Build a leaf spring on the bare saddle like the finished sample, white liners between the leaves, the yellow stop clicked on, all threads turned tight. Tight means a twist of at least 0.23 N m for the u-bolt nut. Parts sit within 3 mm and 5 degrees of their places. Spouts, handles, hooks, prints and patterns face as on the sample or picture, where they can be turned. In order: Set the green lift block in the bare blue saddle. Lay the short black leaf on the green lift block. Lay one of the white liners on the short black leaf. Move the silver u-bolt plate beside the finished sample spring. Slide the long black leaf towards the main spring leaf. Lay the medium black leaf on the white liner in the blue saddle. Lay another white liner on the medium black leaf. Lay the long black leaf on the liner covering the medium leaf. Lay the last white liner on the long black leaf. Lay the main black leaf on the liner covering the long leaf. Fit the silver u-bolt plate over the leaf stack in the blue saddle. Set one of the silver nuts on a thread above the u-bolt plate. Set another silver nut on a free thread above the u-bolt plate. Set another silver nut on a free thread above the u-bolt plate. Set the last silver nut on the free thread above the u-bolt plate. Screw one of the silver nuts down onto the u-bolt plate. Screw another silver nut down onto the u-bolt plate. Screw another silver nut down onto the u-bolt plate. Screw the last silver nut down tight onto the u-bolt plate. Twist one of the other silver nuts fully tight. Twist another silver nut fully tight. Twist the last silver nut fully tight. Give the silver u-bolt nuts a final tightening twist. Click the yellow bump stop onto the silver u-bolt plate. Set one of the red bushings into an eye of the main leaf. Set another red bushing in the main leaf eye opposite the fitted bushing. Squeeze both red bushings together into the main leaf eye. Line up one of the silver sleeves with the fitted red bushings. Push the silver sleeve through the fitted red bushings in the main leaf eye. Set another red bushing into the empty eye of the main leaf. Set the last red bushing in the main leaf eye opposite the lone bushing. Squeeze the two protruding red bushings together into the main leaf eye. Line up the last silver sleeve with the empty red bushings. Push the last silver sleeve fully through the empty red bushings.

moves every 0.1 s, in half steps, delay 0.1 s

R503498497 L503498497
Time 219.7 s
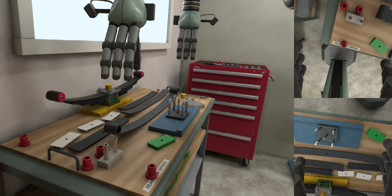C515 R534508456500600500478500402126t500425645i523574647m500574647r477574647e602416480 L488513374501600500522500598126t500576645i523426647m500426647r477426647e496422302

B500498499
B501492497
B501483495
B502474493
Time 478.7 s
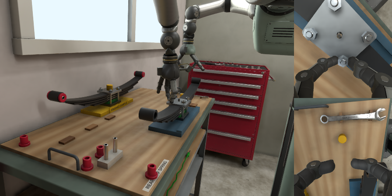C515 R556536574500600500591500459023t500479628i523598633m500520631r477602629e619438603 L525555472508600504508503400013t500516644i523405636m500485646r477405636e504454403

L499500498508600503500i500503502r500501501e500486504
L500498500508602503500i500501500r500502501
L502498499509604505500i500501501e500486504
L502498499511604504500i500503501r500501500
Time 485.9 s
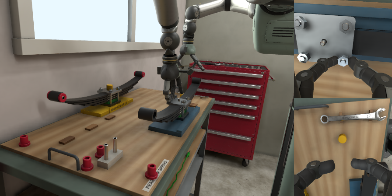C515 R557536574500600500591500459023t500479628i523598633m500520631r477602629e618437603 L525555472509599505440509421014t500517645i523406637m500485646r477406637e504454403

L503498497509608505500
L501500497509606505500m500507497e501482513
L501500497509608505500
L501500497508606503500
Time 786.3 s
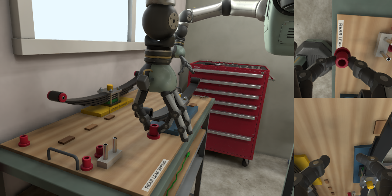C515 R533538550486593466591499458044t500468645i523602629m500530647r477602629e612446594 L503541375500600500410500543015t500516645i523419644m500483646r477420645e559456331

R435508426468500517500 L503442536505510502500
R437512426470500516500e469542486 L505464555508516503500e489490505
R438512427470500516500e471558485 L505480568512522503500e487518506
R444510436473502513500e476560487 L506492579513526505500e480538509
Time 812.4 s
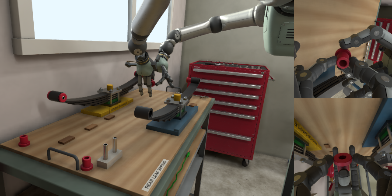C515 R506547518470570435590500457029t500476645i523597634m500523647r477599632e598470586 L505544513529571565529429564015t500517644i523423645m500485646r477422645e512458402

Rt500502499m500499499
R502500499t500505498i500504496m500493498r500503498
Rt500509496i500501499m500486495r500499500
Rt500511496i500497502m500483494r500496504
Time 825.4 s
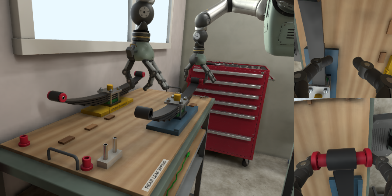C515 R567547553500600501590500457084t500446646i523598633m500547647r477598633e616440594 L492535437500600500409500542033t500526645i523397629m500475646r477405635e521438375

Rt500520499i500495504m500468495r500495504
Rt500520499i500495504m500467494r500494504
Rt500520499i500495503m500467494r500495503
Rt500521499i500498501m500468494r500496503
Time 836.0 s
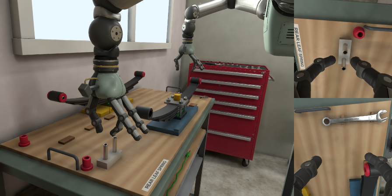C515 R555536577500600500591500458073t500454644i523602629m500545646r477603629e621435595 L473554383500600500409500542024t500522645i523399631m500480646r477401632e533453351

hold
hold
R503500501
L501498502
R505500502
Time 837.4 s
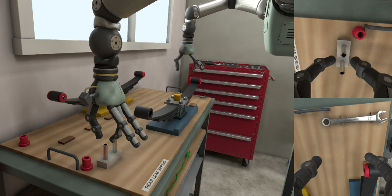C515 R556536577500600500591500458073t500454644i523602629m500545646r477603629e621435595 L473560385500600500409500542024t500522645i523399631m500480646r477401632e531456354

L504522498
L502512499
L504508498
hold
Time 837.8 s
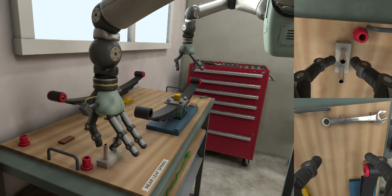C515 R556536577500600500591500458073t500454644i523602629m500545646r477603629e621435595 L473565385500600500409500542024t500522645i523399631m500480646r477401632e531458354

hold
Lt500498500m500501501r500497497
Lt500495500m500504501
Lt500495500
Lt500495500m500506500
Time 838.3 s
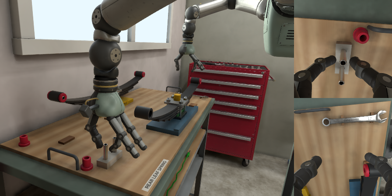C515 R556536577500600500591500458073t500454644i523602629m500545646r477603629e621435595 L473565385500600500409500542019t500518645i523399631m500482647r477401633e531458354

Lt500495500m500506500
Lt500495500m500506500
Lt500495500m500506500
Lt500499500m500503499
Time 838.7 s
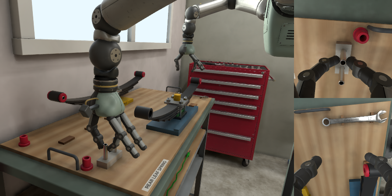C515 R556536577500600500591500458073t500454644i523602629m500545646r477603629e621435595 L473565385500600500409500542009t500514645i523399631m500487648r477401633e531458354

Lt500496498i500499499m500508496r500497497
Lt500492496i500502502m500514493r500501500
Lt500489495i500506505m500517492r500504503
Li500508506r500505504
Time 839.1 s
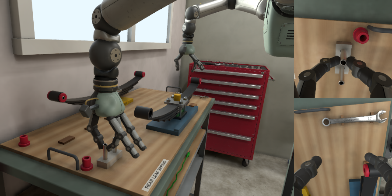C515 R556536577500600500591500458073t500454644i523602629m500545646r477603629e621435595 L473565385500600500409500542006t500513645i523401633m500489646r477405636e531458354

Li500508506r500504503
Li500506504
Li500506504r500502501
R499500498t500502500m500498500 L503494501
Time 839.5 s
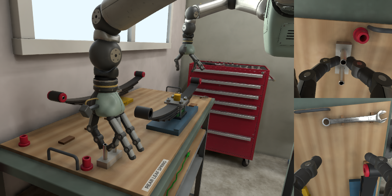C515 R556536577500600500591500458073t500454644i523602629m500545646r477603629e621435595 L473565385500600500409500542006t500513645i523410639m500489646r477410639e531458354

R490500487495500503500t500506500m500495500 L503480501i500505503r500502501
R479502472489500505500t500509500m500491500 L503460501i500504502r500504502
R465504457482500508500t500511500m500489500 L503440501r500505503
R451506441476500511500t500512500m500488500e477514497 L503422501i500503502r500505503
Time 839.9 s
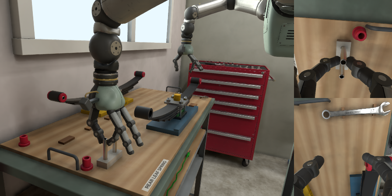C515 R550537571497600492591500458059t500461644i523602629m500537646r477603629e619437595 L473557385500600500409500542006t500513645i523416642m500489646r477414641e532455352

R443508434473500513500t500511500m500488500e474518496 L503412501i500504502r500505502
R436508428469500514500t500511500m500488500e472528496 L503408503
R434508425469500514500t500511500m500490500e472534496 L504412509502502499500t500490496i500501500r500502501
R437508426470500516500t500509498i500498502m500487496r500498502e472536496 L506420517503506501500i500501500r500504502e503472503
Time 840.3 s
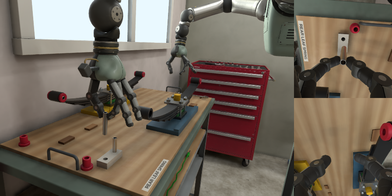C515 R536538555488595471591499458033t500473645i523602629m500524647r477603629e613442594 L473538385499600501409499542006t500513645i523419644m500489646r477419644e535450350

R437508426470500516500t500500501i500500499m500499500r500500501 L513440529504510500500i500502501e502470504
R435508426470502516500t500500501m500500501 L518460544508514503500
R436508424467500515500t500502500m500498500 L521480561511520504500
R438508427469500514500t500517494i500499500m500476490r500497502 L525496572513526505500
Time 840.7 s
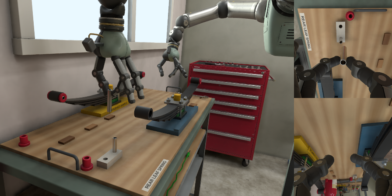C515 R521540537478584451591499458026t500476645i523599632m500520646r477601630e607451592 L476529395498600506415495552006t500513645i523421645m500489646r477422645e537446349

R444508436474500514500t500501500i500504497m500500501r500501499 L527504578515528504500
R453508445477502513500t500503500i500504496m500499501 L527506582518528505500
R469504461483502510500t500495503i500504496m500513505r500503498 L527506582516528506500
R483500477490500507500i500504496r500504496 L528506584516528506500
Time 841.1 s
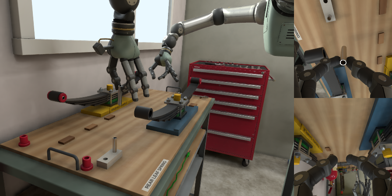C515 R510542525471573438591500458015t500481644i523598633m500514645r477600632e601461589 L481531412496598518428485568006t500513645i523421645m500489646r477422645e536448349

Rt500497501i500504496r500503497 L528508584516528506500
R502500499498500501500i500507494r500502498 L525508583518528505500
R503500501 L524508581518528505500
Ri500504496 L524508581516528506500
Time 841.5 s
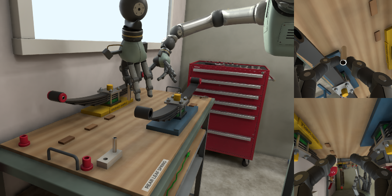C515 R509542524471571436591500458023t500478645i523602630m500520647r477602629e601462589 L486533431498595531445473579006t500513645i523421645m500489646r477422645e534449352

Ri500501499 L524508581516528506500e479498525
L522510582516528506500
Ri500503498 L522508582517528508500
L523510584517528508500
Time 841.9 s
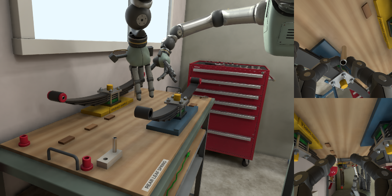C515 R509542524471571436591500458024t500478645i523601630m500520647r477602629e601462589 L491535449501591542464462585006t500513645i523421645m500489646r477422645e529450358

Ri500501499 L521510585516528506500
L521510583516528506500
L521510583518528505500e472504548
L521510583518528505500e472510555
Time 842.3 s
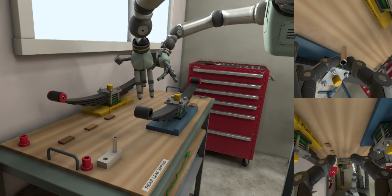C515 R509542524471571436591500458024t500478645i523603629m500520647r477602629e601462589 L496538468508585551485450585006t500513645i523421645m500489646r477422645e523451367

L519508584516528506500e471514557
L520510586516528506500e471520557
L518510586517526508500e474514563
L519512584516526506500e475516565
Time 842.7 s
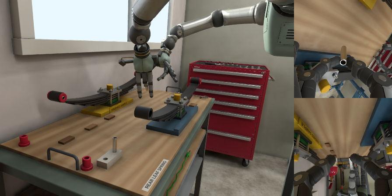C515 R509542524471571436591500458024t500478645i523602629m500520647r477602629e601462589 L500540488516579559505440580006t500513645i523421645m500489646r477422645e517454379

L518510586516528506500
L517510585516528506500
L516508574514524507500
L514508564511520506500
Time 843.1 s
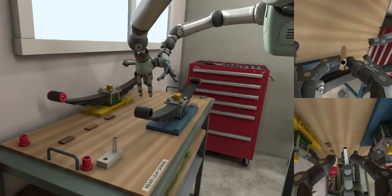C515 R509542524471571436591500458024t500478645i523602629m500520647r477602629e601462589 L503543506526573563523432569006t500513645i523421645m500489646r477422645e513458394

L509504544508514503500
L507502525505508502500
L504498509
L503498501
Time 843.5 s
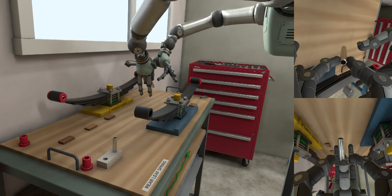C515 R509542524471571436591500458024t500478645i523602629m500520647r477602629e601462589 L505544513529571564529430565006t500513645i523421645m500489646r477422645e512460401

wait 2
R502498499
hold
R501496497 L503498497
hold
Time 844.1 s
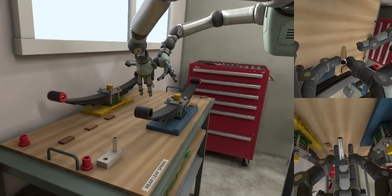C515 R509542524471571436591500458024t500478645i523602629m500520647r477602629e601461589 L505544513529571564529429565006t500513645i523421645m500489646r477422645e512460400

hold
L501498497m500515494
hold
hold
R496506486502500499500
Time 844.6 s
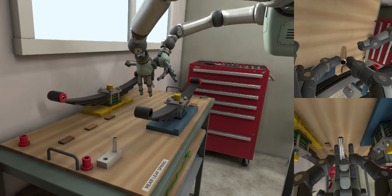C515 R509541524471571436591500458024t500478645i523602629m500520647r477602629e601461589 L505544513529571564529429565006t500513644i523421645m500489647r477422645e512460400

R489516476
R488520475502502499500
R491518480
R496512486500500500500
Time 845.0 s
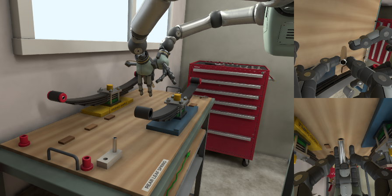C515 R507545520471572437591499458024t500478645i523602629m500520647r477602629e597464586 L505544513529571564529429565006t500513644i523421645m500489647r477422645e512460400

R500508491
R500502496
hold
R502498499
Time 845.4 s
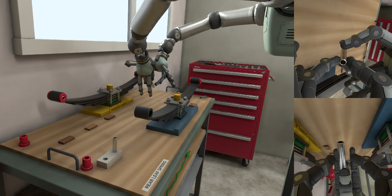C515 R506547518471572437591499458024t500478645i523602629m500520647r477602629e596465585 L505544513529571564529429565006t500513644i523421645m500489647r477422645e512460400

Rt500502500m500498500
Rt500505500m500495500
Rt500505500m500495500
Rt500505500m500495500
Rt500505500m500495500
Rt500505500m500495500
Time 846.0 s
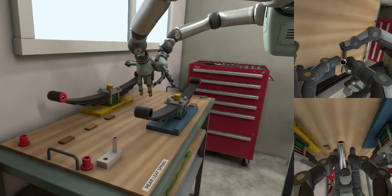C515 R506547518471572437591499458013t500483645i523602629m500515647r477602629e596465585 L505544513529571564529429565006t500513644i523421645m500489647r477422645e512460400

Rt500505500m500495500
Rt500501499m500498499
Rt500504498i500498502m500492496r500498502
Rt500508496i500495505m500486493r500494505
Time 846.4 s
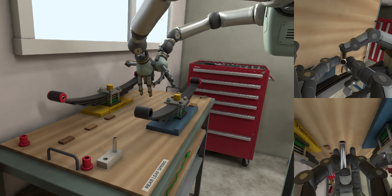C515 R506547518471572437591499458009t500486645i523602629m500512647r477602629e596465585 L505544513529571564529430565006t500513644i523421645m500489647r477422645e512460400

Rt500511495i500494505m500484492
Ri500493505m500485494r500494505
Rt500510496i500494505m500485494r500494505
Ri500493505r500493505
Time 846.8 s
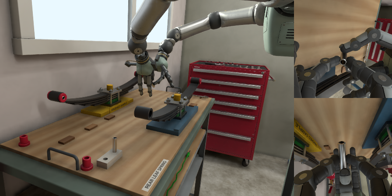C515 R506547518471572437591499458007t500487644i523595635m500511646r477596634e596465585 L505544513529571564529429565006t500513644i523421645m500489647r477422645e512460400

Ri500493504r500493505
Ri500494504m500485493r500494504 Lt500492497m500512495
Ri500494504r500494504 Lt500497499m500504499
Ri500493504 Lt500501500m500499500
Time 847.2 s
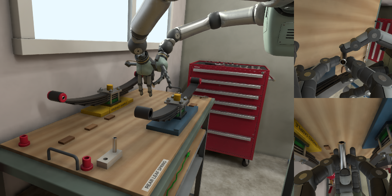C515 R506547518471572437591499458006t500487644i523588640m500511646r477589640e596465585 L505544513529571564529429565006t500513645i523421645m500489647r477422645e512460400

Ri500496502
Lt500501500m500500499
Ri500498501 Lt500501500m500500499
Lt500503500m500497500
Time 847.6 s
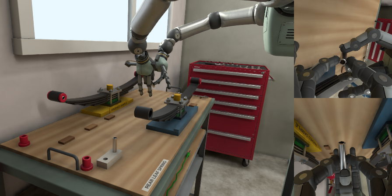C515 R506547518471572437591499458006t500487644i523583643m500511646r477585642e596465585 L505544513529571564529429565010t500514645i523421645m500487647r477422645e512460400

Lt500508500i500492496m500492500r500492496
Lt500508500i500486492r500486492
Lt500505500i500486492m500495500r500483489
Li500488492r500487491
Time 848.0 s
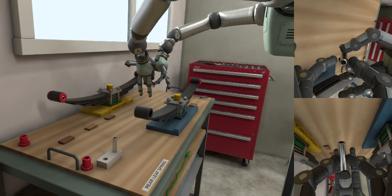C515 R506547518471572437591499458006t500486644i523581644m500511646r477585642e596465585 L505544513529571564529429565023t500521645i523412640m500481647r477413641e512460400

Li500491493r500488491
Lr500491494
L499492494i500496497r500495496
L497486488i500493494r500497498
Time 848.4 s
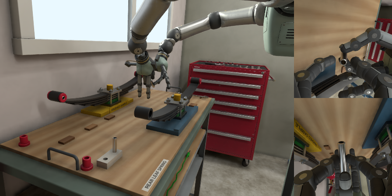C515 R506547518471572437591499458006t500486644i523581644m500511646r477585642e596465585 L505544513529571564529429565025t500522645i523403634m500480647r477399630e512460400

L493478481i500496497
L493472475i500497497
L493472475
R504494500501498502500 L493476479
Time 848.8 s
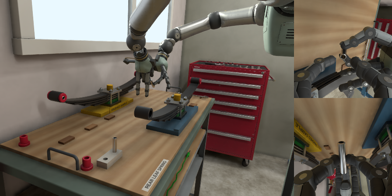C515 R506547518471572437591499458006t500486644i523581644m500511646r477585642e596465585 L503539508529571564529429565025t500522645i523399630m500480647r477397629e513457395

R513476509505490506500 L498486490
R528458522509480514500e517456514 L504496498499500498500t500502500m500499500
R546456538514466525500e533450524 L518496510497492493500t500505500m500495500
R563464550519454531500 L532492521491480486500t500508500m500492500
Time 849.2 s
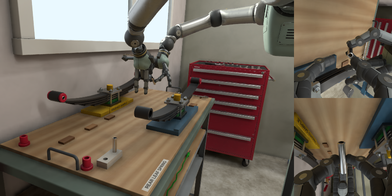C515 R510541521472573437594509468006t500486644i523581644m500511646r477585642e601457589 L502537506529571564528429565026t500523645i523398629m500479647r477397629e513457394

R568468557520450535500 L552490536485468478500t500511500m500490500
R569472559520450535500 L567492544482458471500t500512500m500489500
R567474559523448536500 L577488553480452465500t500512500m500488500
R567476559523448536500 L581486557476448463500t500512500m500488500
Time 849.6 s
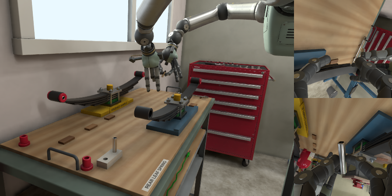C515 R524535534475576440593536508006t500486644i523581644m500511646r477585642e614448595 L514535515526573563496436576048t500534645i523398629m500468647r477397629e512459399

R565476560520450535500 L581486557476446463500t500513500m500488500e494504562
R564476563520448535500e560484516 L584484558476444463500t500513500m500488500e500502571
R562476564522448534500e563500517 L583484556476446463500t500513500m500488500e501506574
R559478565522450534500e562506515 L583486556477446460500t500513500m500488500e503508578
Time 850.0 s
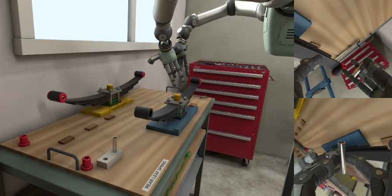C515 R538530548477579443569554548006t500486644i523581644m500511646r477585642e629444600 L532532528523578559448458575076t500547645i523398629m500454647r477397629e512460414

R551494558518456529500e549510511 L581486555477446460500t500513499m500488499
R541510547515462524500e531510505 L578486554478446462500t500513499m500488499
R530538532512474516500e515518504 L573494554480450465500t500513500m500488500
R516560517507486510500e503532505 L564502548482460471500t500513500m500488500
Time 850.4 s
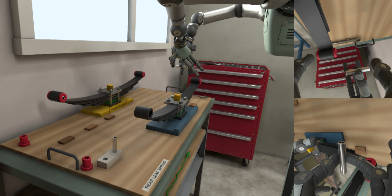C515 R549530561477581447538558572006t500486644i523581644m500511646r477585642e639447602 L550530540523581554414491551105t500562645i523398629m500439647r477397629e515462432

R509576505504492505500e486536504 L544518539490476483500t500509501m500489500
R505576497 L528530531496488491500t500506501
R507548492 L515530519t500505500
R511518491 L509520509500498500500
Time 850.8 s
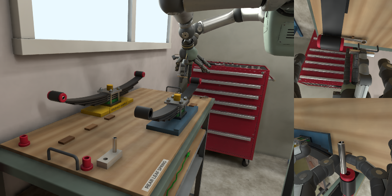C515 R551547563477582447533557575006t500486644i523581644m500511646r477585642e637453602 L559535549525582551407505537126t500573646i523398629m500426647r477397629e519466441

L505508502
R506496495
hold
R499498498
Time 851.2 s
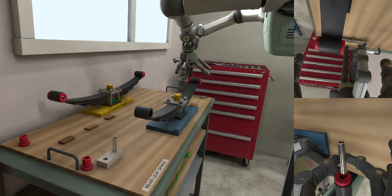C515 R552548562477582448533557575006t500486644i523581644m500511646r477585642e638454602 L559536550524582552407505536126t500576645i523398629m500426647r477397629e519467443

hold
hold
hold
R500498496 L500498496
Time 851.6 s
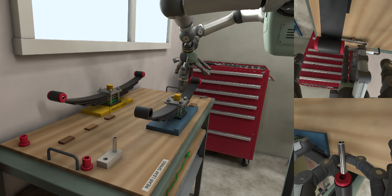C515 R552548562477582448533557575006t500486644i523581644m500511646r477585642e638454602 L559537550524582552407505536126t500576645i523398629m500426647r477397629e519467442

hold
hold
hold
R505496496498502501500
R508494494497502499500
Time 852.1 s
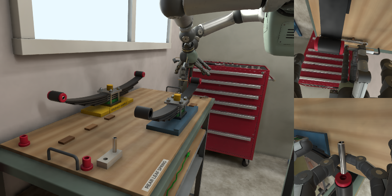C515 R552548562477582448533557575006t500486644i523581644m500511646r477585642e638454602 L559537550524582552407505536126t500576645i523398629m500426647r477397629e519467442

R510494493499502498500
R510496493
R510498493
R508498494
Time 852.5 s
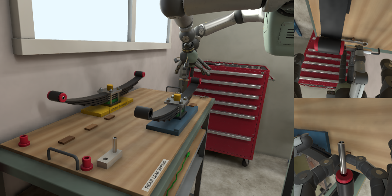C515 R554547561477582447534558574006t500486644i523581644m500511646r477585642e640454602 L559537550524582552407505536126t500576645i523398629m500426647r477397629e519467442

hold
R503498497
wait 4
R505498496
hold
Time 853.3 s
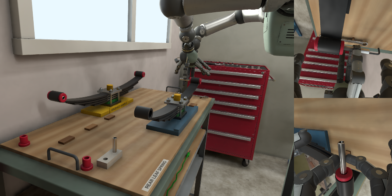C515 R554547560476582447534558574006t500486644i523581644m500511646r477585642e641454602 L559537550524582552407505536126t500576645i523398629m500426647r477397629e519467442

hold
L506508504500502500500
L509520511501504502500
L512528516
